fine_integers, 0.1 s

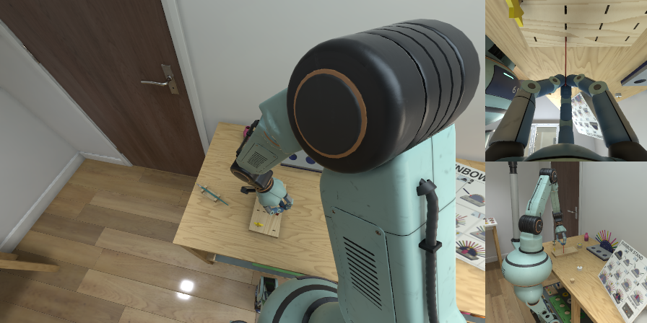R 290 140 120, -3 -50 -87, 84 -48 25, 2, tips 0 -10 147, 7 4 147, -8 4 147. Base. Head 12 57. Camera 37 225 756, 53 11 -84, 21 -98 0
28981,13981,12009,23483,12754,-3716,157,0,-961,14685,683,397,14710,-769,434,14664,0,0,0,2111,9945

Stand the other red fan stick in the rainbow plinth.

28976,13893,13941,23486,12753,-3706,0,0,-838,14597,318,195,14543,-513,342,14532,-1,10,0,2086,9926
